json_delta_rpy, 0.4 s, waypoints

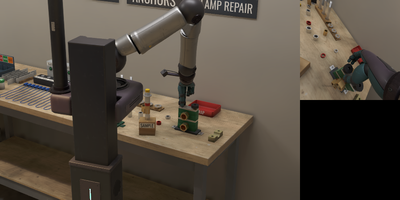R 495 -165 142, -1 0 -100, 96 27 0, 46, tips 15 16 125, 24 77 125, 6 78 125, -10 41 66, -21 40 59. Base. Camera -1503 -717 969, 88 31 -37, 34 -94 0

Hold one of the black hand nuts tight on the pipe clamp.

{"arm": {"position": {"x": -3.8, "y": -16.2, "z": 29.9}, "rotation": {"roll": 0.0, "pitch": 0.2, "yaw": 25.4}, "thumb": {"thumb_x": -0.1, "thumb_y": 0.3, "thumb_z": 0.0}, "index": {"index_x": 0.1, "index_y": 0.1, "index_z": 0.0}, "middle": {"middle_x": 0.1, "middle_y": 0.5, "middle_z": 0.1}, "ring": {"ring_x": -0.1, "ring_y": 0.0, "ring_z": -0.6}, "little": {"little_x": -0.5, "little_y": 0.0, "little_z": -0.7}}}
